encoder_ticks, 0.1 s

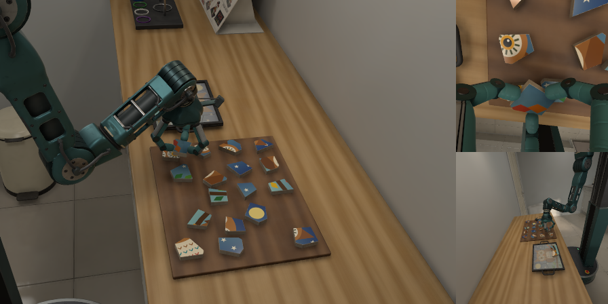R joints -28 7 115 29 -92 140, 375 217 60, 0 -1 -100, -22 -98 1, 38, tips 0 -25 136, 24 14 137, -25 15 137. Torso joints 746. Base. Camera 346 -717 809, 12 77 -63, 99 -9 7
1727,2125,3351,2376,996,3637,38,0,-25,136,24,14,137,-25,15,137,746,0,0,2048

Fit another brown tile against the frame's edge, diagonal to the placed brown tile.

1645,2203,3244,2393,1011,3603,23,0,-18,133,11,7,129,-12,7,129,746,0,0,2048
